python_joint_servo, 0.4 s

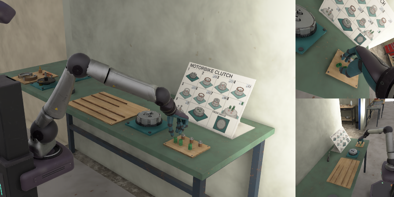R joints 58 31 14 82 28 43 -63, 513 -356 55, 0 0 -100, 100 -1 0, 25, tips 15 27 124, 24 67 125, 6 68 125, -10 40 66, -21 39 60. Torso joints 540. Base. Camera -635 -1314 787, 66 66 -36, 70 -71 0
arm.servo_j([1.004, 0.547, 0.252, 1.438, 0.481, 0.758, -1.091])
arm.gripper.move(0.025)
arm.move_thumb(0.015, 0.027, 0.124)
arm.move_index(0.024, 0.067, 0.125)
arm.move_middle(0.006, 0.068, 0.125)
arm.move_ring(-0.010, 0.040, 0.066)
arm.move_little(-0.021, 0.039, 0.060)
torso.move(0.540)
base.move(0.000, 0.000, 0.000)

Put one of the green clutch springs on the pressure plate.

arm.servo_j([1.009, 0.557, 0.256, 1.437, 0.484, 0.756, -1.104])
arm.gripper.move(0.026)
arm.move_index(0.024, 0.067, 0.126)
